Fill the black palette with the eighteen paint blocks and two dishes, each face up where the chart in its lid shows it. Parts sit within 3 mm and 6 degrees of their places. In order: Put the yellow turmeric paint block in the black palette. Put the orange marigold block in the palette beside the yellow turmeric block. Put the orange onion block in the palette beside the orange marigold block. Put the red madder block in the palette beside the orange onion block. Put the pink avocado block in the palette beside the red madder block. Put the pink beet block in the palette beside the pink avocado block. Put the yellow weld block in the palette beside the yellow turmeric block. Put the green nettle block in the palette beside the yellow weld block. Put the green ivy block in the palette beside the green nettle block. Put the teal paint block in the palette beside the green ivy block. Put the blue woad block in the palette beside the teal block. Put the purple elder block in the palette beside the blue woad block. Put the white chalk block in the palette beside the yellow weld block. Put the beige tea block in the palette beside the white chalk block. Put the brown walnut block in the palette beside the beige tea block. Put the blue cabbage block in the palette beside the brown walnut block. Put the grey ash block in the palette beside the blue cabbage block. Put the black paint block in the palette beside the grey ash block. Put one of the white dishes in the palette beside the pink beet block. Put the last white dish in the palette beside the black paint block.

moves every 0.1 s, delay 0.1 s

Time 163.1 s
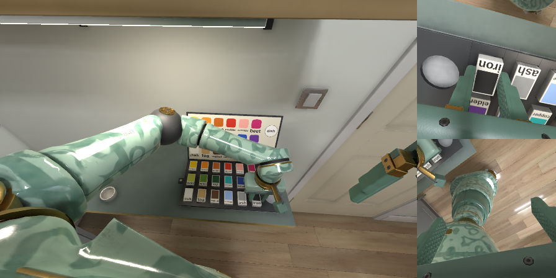C546 R569559268500600500591500458110e626524232 L542637309500600499400500506029e473566324 E524546

hold
hold
hold
L499500500500500500510
L499500500500500500507
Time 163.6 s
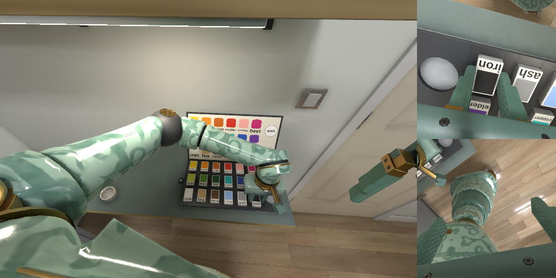C546 R569559268500600500591500458110e627524232 L542638309500600499400500506029e473567324 E524546

hold
L500500499
L500496499
L500489499
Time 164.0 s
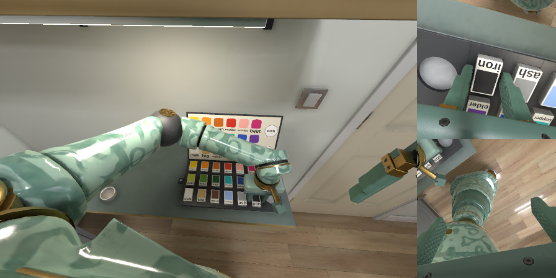C546 R569559268500600500591500458110e627524232 L542638309500600499400500506036e473567324 E524546

L496482500500503500500
L488475501500509500500
L475476502500517500525
L460484502500525500500
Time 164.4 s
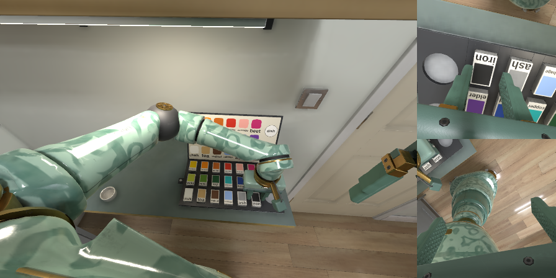C546 R569559268500600500591500458110e626524232 L540631309500600500401500512036e471563327 E524546

L448493502500531500500
L440497502500534501500
L435499501500535501500
L435500501499535500500
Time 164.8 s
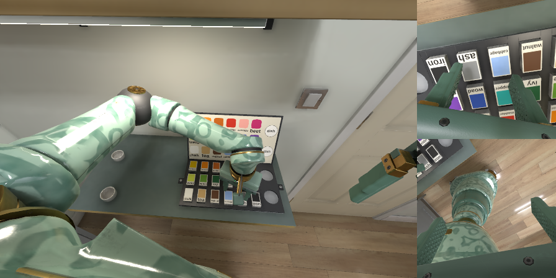C546 R569559268500600500591500458110e627524232 L520627310500600500414500552061e453555333 E524546

L434500502499535500500
L434500502500535501500
L435500502500535501500
L435499502500535501500
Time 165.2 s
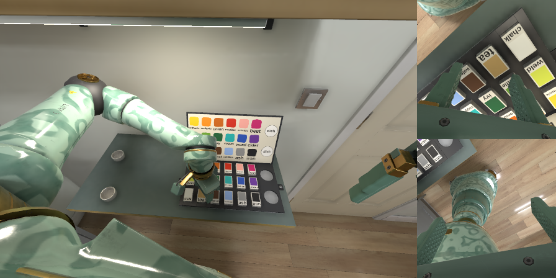C546 R569559268500600500591500458110e627524232 L493627311500600500450500587061e427548332 E524546

L435499502500535500500
L435500502500534500500
L436500502500534500500e433501448
L435500503500535501500e435509436
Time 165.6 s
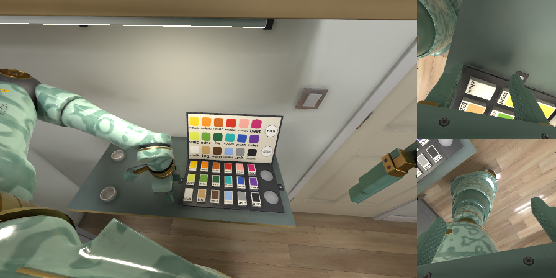C546 R569559268500600500591500458110e627524232 L465627313501600500499500600061e400542320 E524546

L434500503501535501500
L434500503501535501500
L435501504501535501500
L435502504500535502500
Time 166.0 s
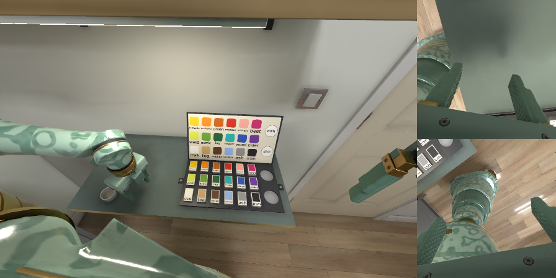C546 R569559268500600500591500458110e627525232 L439627314501600500548499588061e375544291 E524546

L439504503500534502500
L449508502500531501500
L463510501500523501500e496497478
L478509501501514501500e499501489
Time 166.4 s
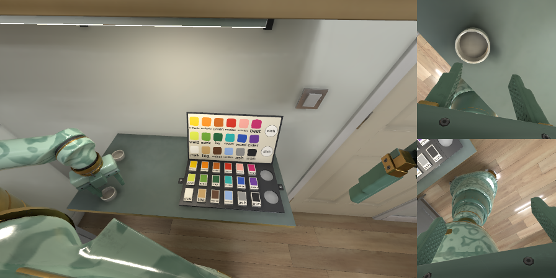C546 R569559268500600500591500458110e627525232 L414629316501600500583499555061e368542270 E524546

L490505501501506501500e500500497
L497502500500502501500
L499500500
hold
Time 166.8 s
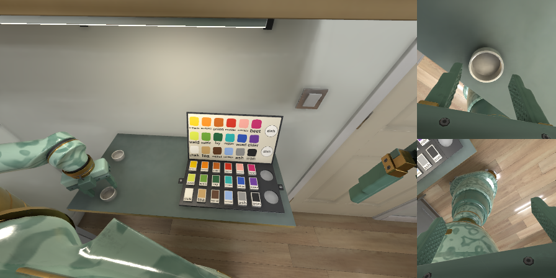C546 R569559268500600500591500458110e627524232 L408631316500600500590500544061e367542267 E524546

hold
L500507500
L500513499
L500515499
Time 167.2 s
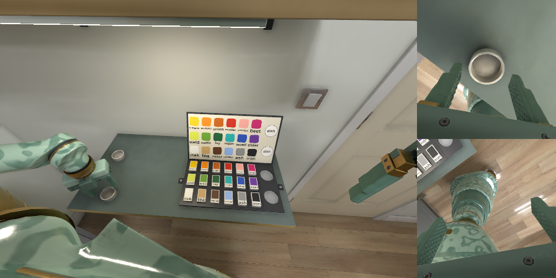C546 R569559268500600500591500458110e627524232 L408633316499600500590500544061e367542268 E524546

L500513499
L500509500500500499500
L500504500
L501501500
